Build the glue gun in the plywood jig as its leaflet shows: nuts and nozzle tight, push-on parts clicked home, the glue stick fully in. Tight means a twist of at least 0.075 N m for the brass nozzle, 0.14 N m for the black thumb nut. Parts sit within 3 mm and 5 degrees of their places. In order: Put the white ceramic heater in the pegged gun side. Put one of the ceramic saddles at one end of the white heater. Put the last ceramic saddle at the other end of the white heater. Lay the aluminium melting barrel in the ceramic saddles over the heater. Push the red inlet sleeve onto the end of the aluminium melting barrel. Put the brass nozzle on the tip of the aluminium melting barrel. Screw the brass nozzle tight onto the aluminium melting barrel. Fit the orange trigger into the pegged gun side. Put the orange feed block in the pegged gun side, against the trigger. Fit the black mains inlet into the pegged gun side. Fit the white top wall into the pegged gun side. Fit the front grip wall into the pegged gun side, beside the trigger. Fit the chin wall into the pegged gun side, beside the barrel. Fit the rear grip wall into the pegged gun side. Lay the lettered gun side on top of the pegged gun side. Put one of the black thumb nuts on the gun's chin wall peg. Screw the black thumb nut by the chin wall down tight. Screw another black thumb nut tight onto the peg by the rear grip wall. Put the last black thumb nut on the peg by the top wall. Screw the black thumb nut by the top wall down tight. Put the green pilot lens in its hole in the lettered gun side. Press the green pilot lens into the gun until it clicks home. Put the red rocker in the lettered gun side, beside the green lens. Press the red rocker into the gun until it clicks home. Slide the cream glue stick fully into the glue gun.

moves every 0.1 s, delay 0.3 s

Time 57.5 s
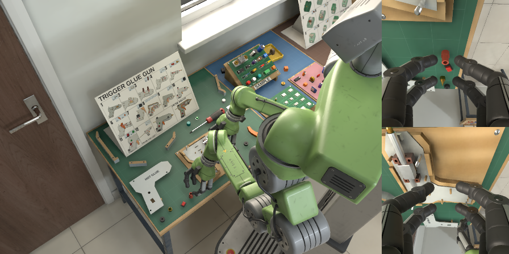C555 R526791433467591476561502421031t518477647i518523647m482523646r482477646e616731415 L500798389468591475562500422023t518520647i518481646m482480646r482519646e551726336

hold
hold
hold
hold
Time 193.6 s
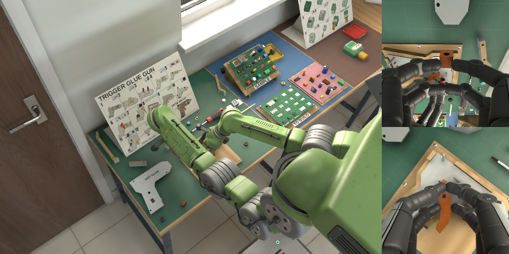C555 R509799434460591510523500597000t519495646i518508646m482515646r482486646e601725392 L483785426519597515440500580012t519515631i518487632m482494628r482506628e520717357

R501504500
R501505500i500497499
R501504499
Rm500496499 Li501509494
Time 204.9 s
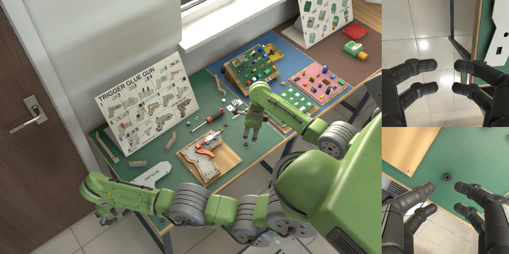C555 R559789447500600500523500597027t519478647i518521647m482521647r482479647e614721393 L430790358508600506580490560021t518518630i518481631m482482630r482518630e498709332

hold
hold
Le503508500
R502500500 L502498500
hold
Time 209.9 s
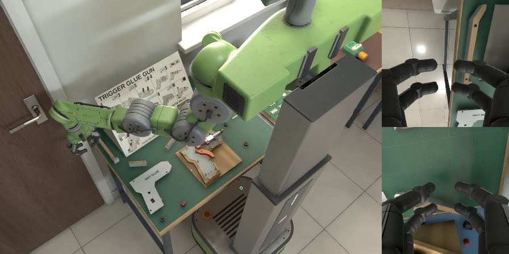C555 R517794529497600508443492582027t519478647i518521647m482521647r482479647e573725470 L390790431508600506577490563021t518518630i518481631m482482630r482518630e458710407

R501504508504471498500
R501504508504471498500
R501505508504472498500
R500505508504472497500
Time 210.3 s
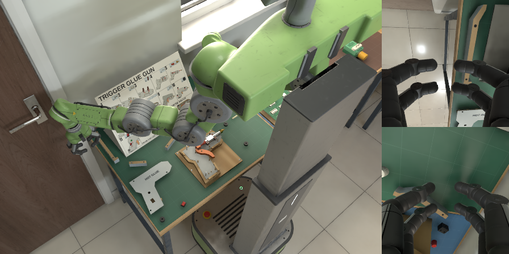C555 R516796534496599511412491546027t519478647i518521647m482521647r482479647e573728471 L390790431508600506577490563021t518518630i518481631m482482630r482518630e458710407

R500505508504471497500
R501505508505471497500
R501505508505471497500
R500505510504473496500
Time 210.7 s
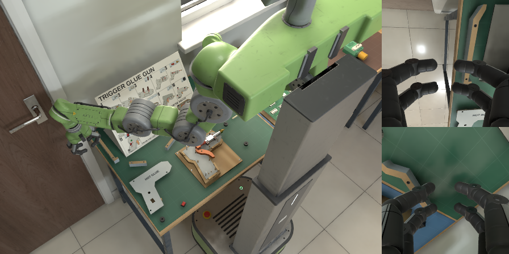C555 R516799537495599515400494506027t519478647i518521647m482521647r482479647e572730472 L390790431508600506577490563021t518518630i518481631m482482630r482518630e458710407

R501505517503481497500
R502504526502490499500
R505504531
R508503533
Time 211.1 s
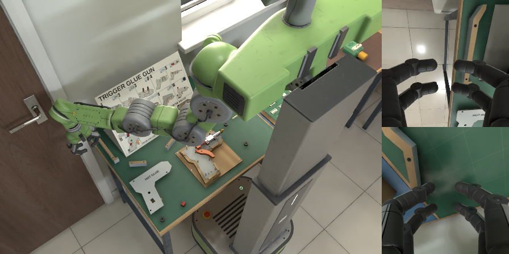C555 R515801541494598518404499472027t519478647i518521647m482521647r482479647e572731473 L390790431508600506577490563021t518518630i518481631m482482630r482518630e458710407

R516502529
R523500525
R524500519
R521499515
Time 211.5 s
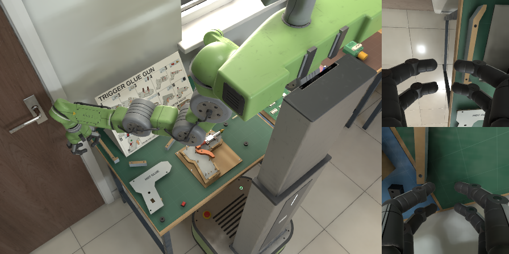C555 R519803556493598518406500467027t519478647i518521647m482521647r482479647e569729483 L390790431508600506577490563021t518518630i518481631m482482630r482518630e458710407

R513499509
hold
hold
hold
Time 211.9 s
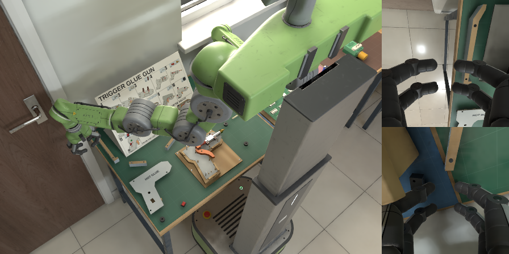C555 R527803562493598518406499467027t519478647i518521647m482521647r482479647e571729485 L390790431508600506577490563021t518518630i518481631m482482630r482518630e458710407

hold
hold
Rt500495500i500506500m500506500r500494500
Rt500489500i500511500m500512500r500489500
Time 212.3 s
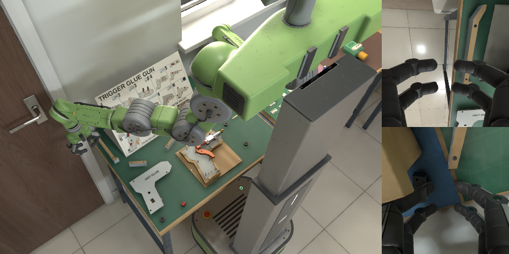C555 R526803562493598519406500467027t519478647i518521647m482521647r482479647e571729485 L390790431508600506577490563021t518518630i518481631m482482630r482518630e458710407

Rt500485500i500516500m500516500r500484500
Rt500483500i500518500m500517500r500482500
Rt500483500i500518500m500518500r500482500
Rt500483500i500518500m500518500r500482500
Rt500483500i500518500m500518500r500482500
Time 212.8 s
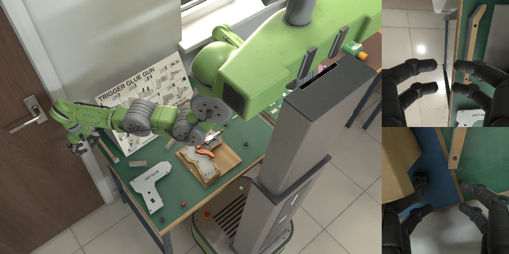C555 R527803562493598519406500467048t519468647i518531647m482532647r482469647e571729485 L390790431508600506577490563021t518518630i518481631m482482630r482518630e458710407

Rt500484500i500517500m500517500r500483500
hold
hold
Rt500498499
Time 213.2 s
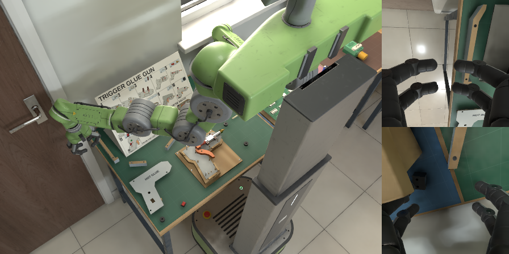C555 R526803562493598519406500467099t519442647i518557647m482557647r482443647e571729485 L390790431508600506577490563021t518518630i518481631m482482630r482518630e458710407

hold
hold
hold
hold
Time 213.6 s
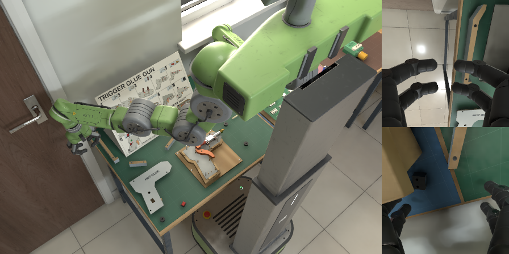C555 R526803562493598519406500467114t519435647i518565647m482565647r482435647e571729485 L390790431508600506577490563021t518518630i518481631m482482630r482518630e458710407

hold
hold
hold
hold
hold
hold
hold
hold
hold
R501500500
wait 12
R501500499
hold
hold
hold
R501505501
R500510502
R500512502
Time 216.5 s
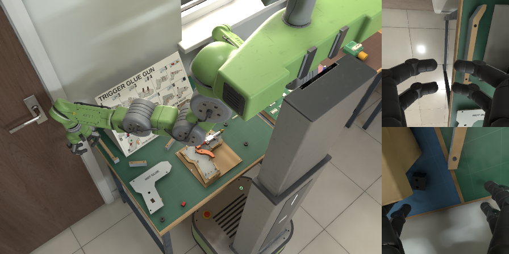C555 R526803562493598519406500467114t519434646i518565647m482565647r482435647e571729485 L390790431508600506577490563021t518518630i518481631m482482630r482518630e458710407

R500510501t500505500i500499499m500499499r500501499
R500506500t500510500i500493499m500493499r500507499
R501503500t500513501i500489500m500489500r500511500
R501500500t500509500i500488500m500488500r500512500
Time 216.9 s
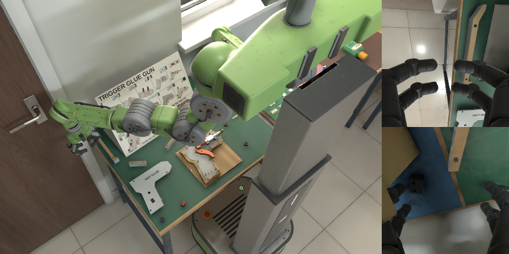C555 R526808563493598519406500467113t519436646i518564647m482564647r482436647e570729487 L390790431508600506577490563021t518518630i518481631m482482630r482518630e458710407

Rt500505500i500488500m500488500r500512500
Rt500503500i500488500m500488500r500512500
Rt500504500i500488500m500488500r500512500
Rt500507500i500488500m500488500r500512500
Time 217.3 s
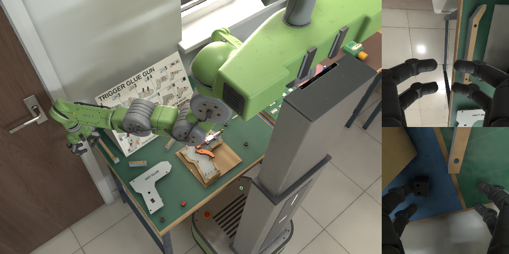C555 R526808563493598519406500467089t519448647i518552647m482552647r482448647e570729487 L390790431508600506577490563021t518518630i518481631m482482630r482518630e458710407

Rt500508500i500488500m500488500r500512500
Rt500509500i500488500m500488500r500512500
Rt500509500i500488500m500488500r500512500
Rt500512500i500488500m500488500r500512500
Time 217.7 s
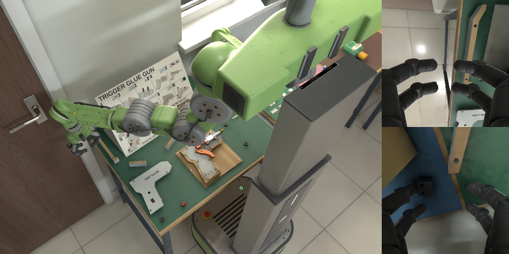C555 R526808563493598519406500467065t519456647i518536647m482536647r482464647e570729487 L390790431508600506577490563021t518518630i518481631m482482630r482518630e458710407

Rt500512500i500488500m500488500r500512500
Rt500512500i500488500m500488500r500512500
Rt500512500i500493500m500490500r500510500
Rt500512500i500494500m500495500r500506500
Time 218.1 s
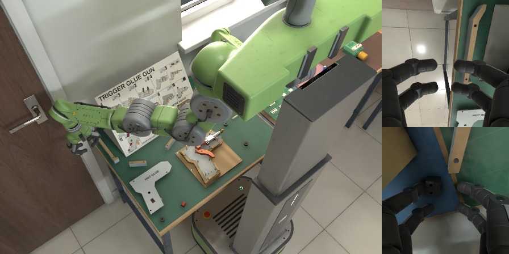C555 R526808563493598519406500467036t519469647i518522647m482522647r482478647e570729487 L390790431508600506577490563021t518518630i518481631m482482630r482518630e458710407

Rt500512500i500496500m500496500r500504500
Rt500502499i500493498m500494498r500506498
Rt500503497i500485494m500489495r500511495
Rt500507495i500481491m500486493r500514493
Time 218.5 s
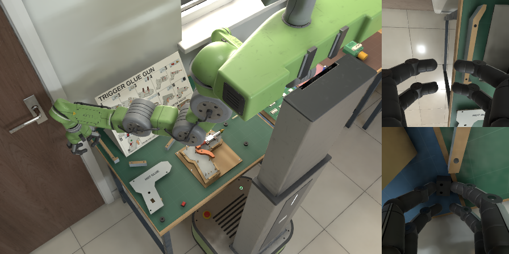C555 R526808563493598519406500467017t519483647i518515648m482513647r482488647e570729487 L390790431508600506577490563021t518518630i518481631m482482630r482518630e458710407

Ri500485493m500490495r500510495
Rt500512496i500486495m500490496r500510496
Ri500487495
hold
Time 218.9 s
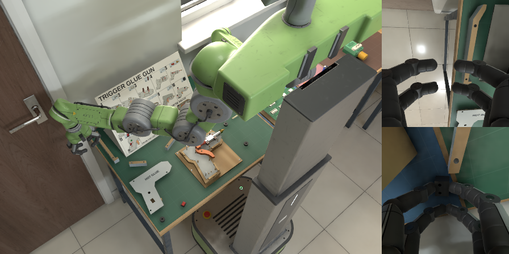C555 R526808563493598519406500467015t519480646i518511646m482506644r482494644e570729487 L390790431508600506577490563021t518518630i518481631m482482630r482518630e458710407

hold
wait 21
R501496499e499498501 L502510502e499507502
R501492499i500485494e499497501 L504521505e499514504
R501487497e501501497 L505528507500500501500e499509503
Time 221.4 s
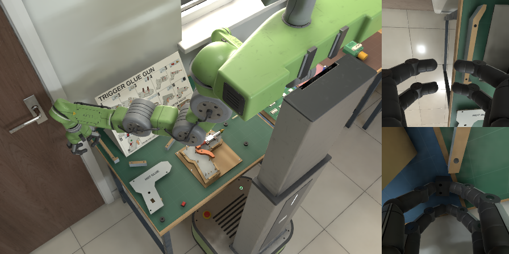C555 R526808563493598519406500467015t519481646i518512646m482506644r482494644e570729487 L390790431508600506577490563021t518518630i518481631m482482630r482518630e458710407

R498485493 L505527508
R490489487e500499497 L512521511500501501500e506513506
R481495482e493499495 L518511514
R479499478e492501492 L521505515
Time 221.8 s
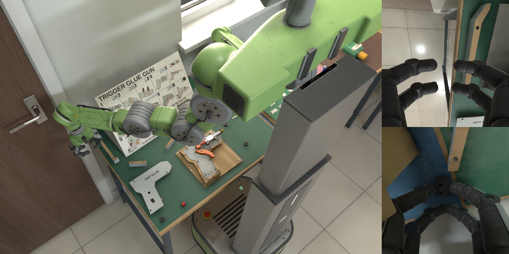C555 R526806563493598519406500467015t519481646i518512646m482506644r482494644e570729486 L391797433508600506577491563021t518518630i518481631m482482630r482518630e457713408

R481498476e495502490 L518501514
R488497473e500504486 L512500508
R494496472
R499497481
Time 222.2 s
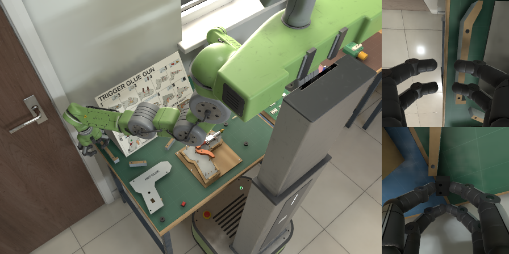C555 R519803556493598519406500467015t519481646i518512646m482506644r482494644e569730482 L396804438507600505578491562021t518518630i518481631m482482630r482518630e462717410

R500498493
hold
hold
hold
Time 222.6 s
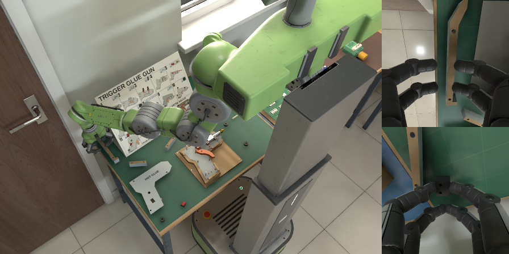C555 R516801546493598519406500467015t519481646i518512646m482506644r482494644e571731476 L399804440507600506578491562021t518518630i518481631m482482630r482518630e464718410

hold
L506504503
L509510506e504507503
Re499501501 L509513505e503509503
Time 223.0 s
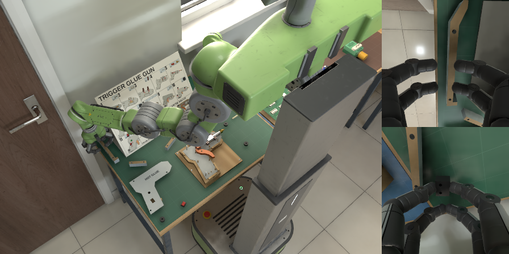C555 R515802546493598519406500467015t519481646i518512646m482506644r482494644e570731476 L399804440507600505578491562021t518518630i518481631m482482630r482518630e464718410

L505512503
L502507501
L501503500
R501500499
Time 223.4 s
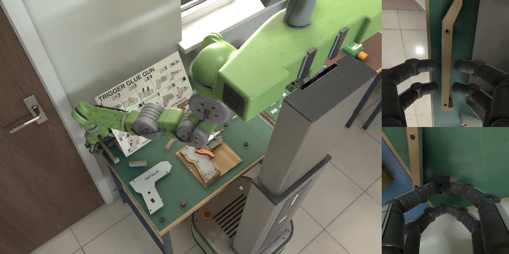C555 R516801546493598519406500467015t519481646i518512646m482506644r482494644e570731476 L402808442507600505578491562021t518518630i518481631m482482630r482518630e465721411

hold
Lt500497500i500503500m500502500r500497500
Lt500495500i500505500m500505500r500495500
Lt500495500i500505500r500495500
Li500505500m500505500r500495500
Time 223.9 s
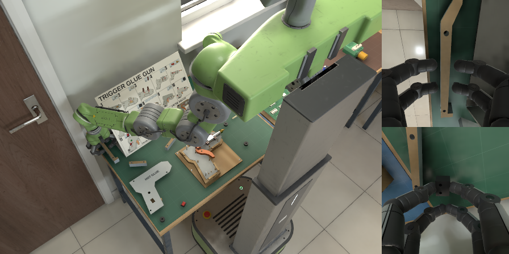C555 R515802546493598519406500467015t519481646i518512646m482506644r482494644e570732476 L402810442507600506578491562021t518518630i518481631m482482630r482518630e465721411

Lt500497500i500505500m500505500r500495500
Lt500497500i500502500m500500501r500499500
Lt500501500i500502499m500502499r500498499
Lt500498498i500507496m500507496r500493496
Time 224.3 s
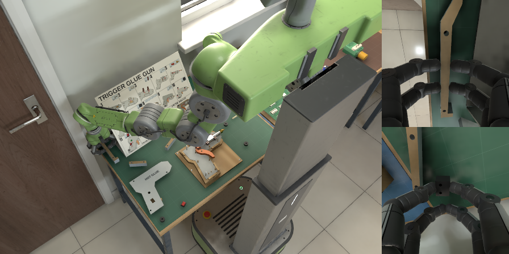C555 R516802546493598519406500467015t519481646i518512646m482506644r482494644e570732476 L402810442507600506578491562010t518513630i518487631m482487630r482513631e465721411

Lt500495496i500511493m500511493r500489493
Lt500494496i500511493m500511493r500488493
Li500510494
Lm500511494
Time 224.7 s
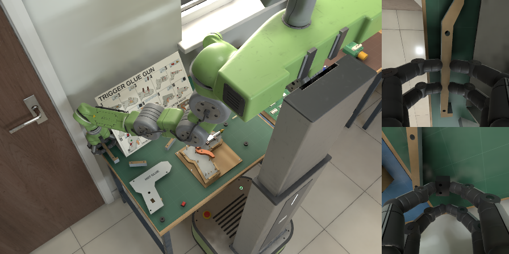C555 R516802546493598519406500467015t519481646i518512646m482506644r482494644e570732476 L402810442507600506578491562007t518512630i518489631m482488630r482512630e465721411

Lr500489494
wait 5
R501489496500495499500 L501496500
R500480491499490498500 L501492499
R499479481499480496500 L497487496
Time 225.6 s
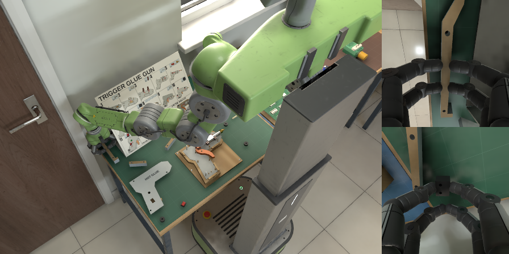C555 R516802546493598519406500467015t519481646i518512646m482506644r482494644e570732476 L402810442507600506578491562007t518512629i518489630m482488630r482511630e465721411

R499484470498470493500 L493485493
R498488460497461492500 L487487489
R497491455497456492500 L485489486499499500500
R497494452496454493500 L491484487499499501500
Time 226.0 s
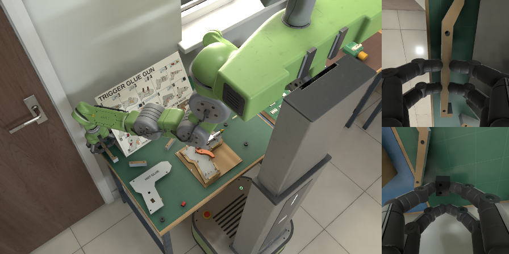C555 R515794538494599516418505443015t519481646i518512646m482506644r482494644e572731472 L400806441507600506578491562007t518512629i518489630m482488630r482511630e464719410

R497495451496453493500 L500475489499500502500
R498494453496453494500 L507466489498500503500
R499495455495456495500 L508459488497500503500
R498496460495461497500 L508459487497500503500
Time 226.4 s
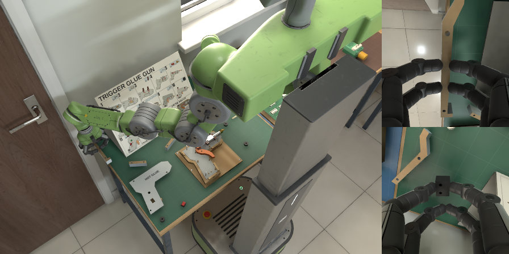C555 R513791519497600509470508405015t519481646i518512646m482506644r482494644e576731465 L396799436506600505578493563007t518512629i518489630m482488630r482511630e464717408

R498497465496466497500 L507462488498500502500
R498497472496472498500 L506468490498500501500
R499497479497479499500e500498498 L504475493498500501500e505496498
R500499488498489500500 L503486496
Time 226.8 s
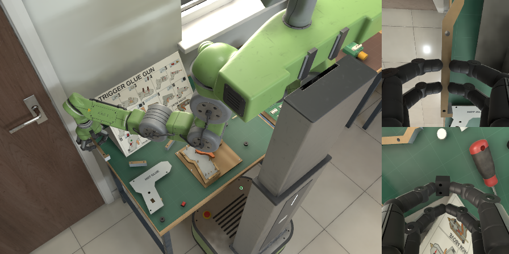C555 R513789502499600503527503404015t519481646i518512646m482506644r482494644e579731460 L399783431500600502578499563007t518512629i518489630m482488630r482511630e472715405

R501500495499496500500
hold
R501499500499500500500 L501499500
Lt500496498m500511493
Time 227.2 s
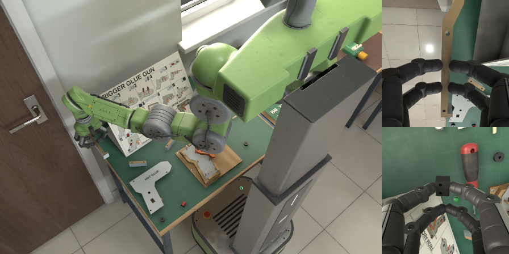C555 R512789496500600500545500411015t519481646i518512646m482506644r482494644e580731459 L400777429499600500578501563007t518512629i518489630m482488630r482511630e474714404

hold
B499500501
B491501508
B478503522
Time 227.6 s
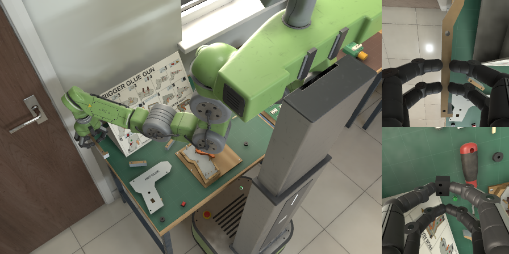C555 R512789496500600499546499411015t519481646i518512646m482506644r482494644e579731459 L400777429500600500578500563007t518512629i518489630m482488630r482511630e473714404

B462504536
B450505547
B444505553
B444505554
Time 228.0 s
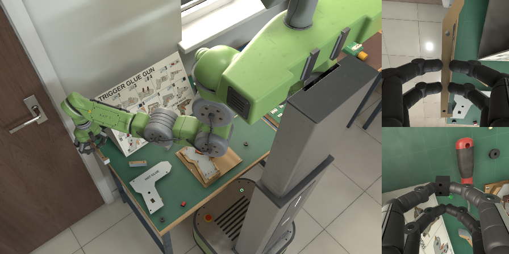C555 R511790490501600499549499413015t519481646i518512646m482506644r482494644e580731456 L401777418500600499575501566007t518512629i518489630m482488630r482511630e476714398

B450504548
R499502506 B461503537
B476502523
hold
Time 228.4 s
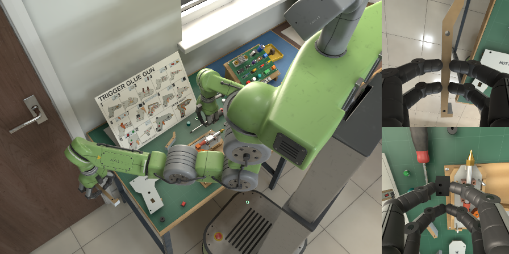C555 R514788457500600500563500422015t519481646i518512646m482506644r482494644e587731436 L418776368499600501563500578007t518512629i518489630m482488630r482511630e494714361

hold
hold
hold
hold
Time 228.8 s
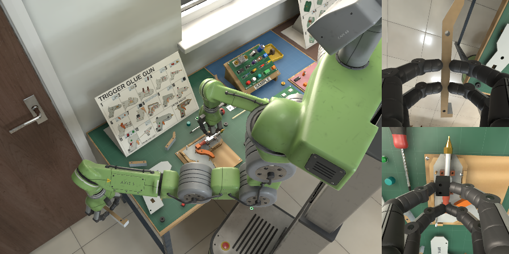C555 R515789451500600500566500425015t519481646i518512646m482506644r482494644e589731432 L422776358499600500560500580007t518512629i518489630m482488630r482511630e499713353

hold
hold
hold
hold
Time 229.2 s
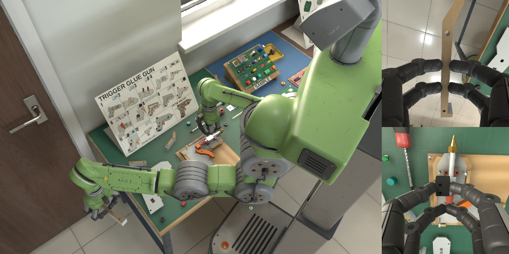C555 R514789451500600499566499425015t519481646i518512646m482506644r482494644e589731432 L422777359500600500560500580007t518512629i518489630m482488630r482511630e499714353

Lm500512492
R501499499
R502498490499500501500
R502497478498500502500
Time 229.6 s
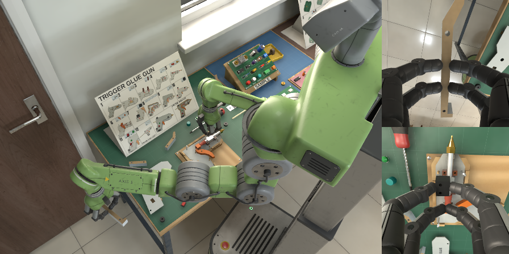C555 R514789451500600499566499425015t519481646i518512646m482506644r482494644e589731432 L422777359500600500560500580007t518512629i518489630m482489630r482512630e499713353

R501497466498500504500
R500496458497500504500
R500496451496500505500
R500495445495500506500
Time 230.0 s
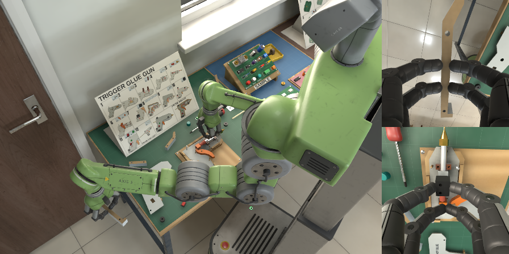C555 R515788443498600498566500425015t519481646i518512646m482506644r482494644e592731430 L422777358500600500560500580007t518512629i518489630m482489630r482512630e499714353

R501499444494500506500
R501503445494499505500
R500512455495499505500
R500522468496500504500
